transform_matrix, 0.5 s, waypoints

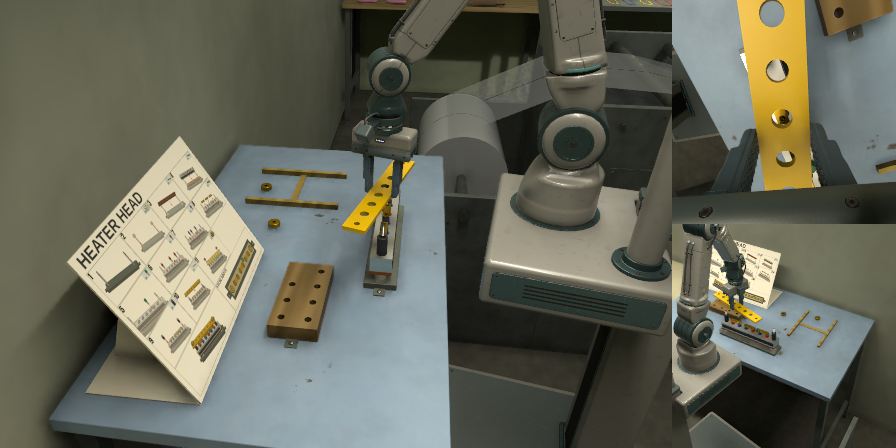R 380 99 183, 1 1 -100, 100 -9 0, 42. Base. Camera 162 1023 702, 27 -80 -54, -95 -32 -1
matrix: 0.087 0.996 0.005 0.380 0.996 -0.087 0.005 0.099 0.006 0.005 -1.000 0.183; gripper: 0.042
base: 0.000 0.000 0.000

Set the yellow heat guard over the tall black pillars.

matrix: -0.168 0.986 0.008 0.383 0.986 0.168 0.006 0.028 0.004 0.009 -1.000 0.163; gripper: 0.032
